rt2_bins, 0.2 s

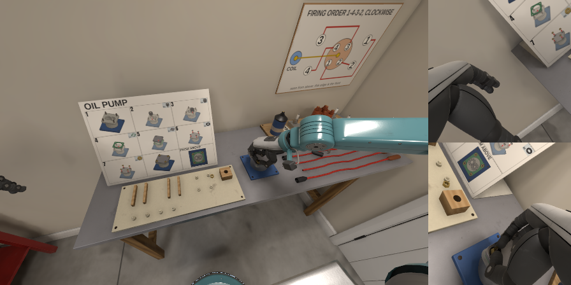R 445 -258 62, -1 -1 -100, 90 44 -1, 2, tips 18 34 106, 18 58 108, 7 45 63. L 398 410 150, 0 0 -100, -100 0 0, 96, tips 15 12 123, 21 -106 124, 4 -106 125. Base. Head -14 44. Camera 170 -20 480, 69 -18 -70, -25 -97 0

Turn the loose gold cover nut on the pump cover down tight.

0 128 128 128 128 127 57 255 128 128 128 128 128 128 128 128 128 128 128 128 128 128 128 0 128 128 128 128 128 128 128 128 128 128 128 128 128 128
